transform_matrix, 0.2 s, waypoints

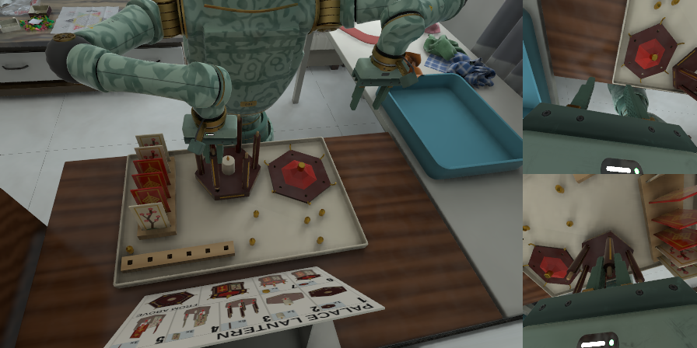R 508 -151 182, -2 1 -100, -16 -99 0, 17. L 438 255 249, 0 1 -100, -9 -100 -1, 52. Base. Camera 954 -164 721, -57 17 -80, 20 98 7
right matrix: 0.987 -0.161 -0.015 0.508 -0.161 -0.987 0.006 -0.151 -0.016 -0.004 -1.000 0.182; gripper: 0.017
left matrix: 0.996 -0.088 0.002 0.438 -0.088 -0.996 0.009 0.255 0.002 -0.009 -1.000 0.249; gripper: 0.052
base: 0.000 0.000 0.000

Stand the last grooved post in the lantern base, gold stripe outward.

right matrix: 0.987 -0.161 -0.015 0.508 -0.161 -0.987 0.006 -0.151 -0.016 -0.004 -1.000 0.175; gripper: 0.000
